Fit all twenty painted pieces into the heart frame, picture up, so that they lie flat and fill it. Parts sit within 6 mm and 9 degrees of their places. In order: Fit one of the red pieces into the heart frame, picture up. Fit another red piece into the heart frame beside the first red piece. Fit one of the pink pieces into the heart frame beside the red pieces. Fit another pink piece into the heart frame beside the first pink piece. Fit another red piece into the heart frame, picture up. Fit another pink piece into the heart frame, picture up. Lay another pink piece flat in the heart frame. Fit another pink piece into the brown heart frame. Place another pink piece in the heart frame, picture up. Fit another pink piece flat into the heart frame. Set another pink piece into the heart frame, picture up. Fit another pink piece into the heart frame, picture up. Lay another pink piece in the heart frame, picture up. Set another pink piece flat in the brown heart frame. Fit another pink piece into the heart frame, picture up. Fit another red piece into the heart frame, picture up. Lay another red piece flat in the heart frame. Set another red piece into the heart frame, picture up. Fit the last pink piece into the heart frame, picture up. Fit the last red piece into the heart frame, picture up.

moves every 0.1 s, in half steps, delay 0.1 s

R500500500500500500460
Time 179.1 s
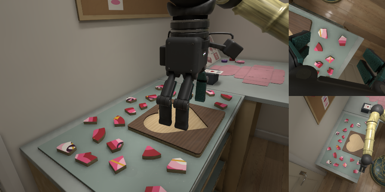C523 R522541325500600500450500413112e581477430

R491504504500508500460
R477512509500520500460
R456524517500538500469
R438534525500554500500
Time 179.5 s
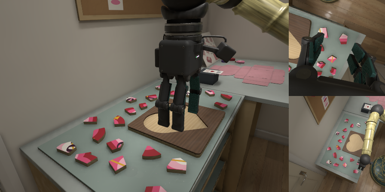C523 R518543326500600500441500419064e581477430

R426540529500566500500
R421544532500574500500
R417546533500578502500
R417548533500580502500
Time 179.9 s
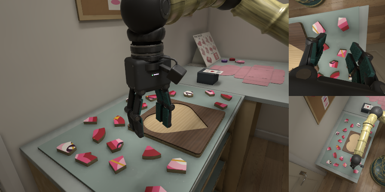C523 R504551332501600500412501452059e578478426

R417548533500580502500
R419548533500580502500e476506464
R418548531500580502500
R418548531500580502500
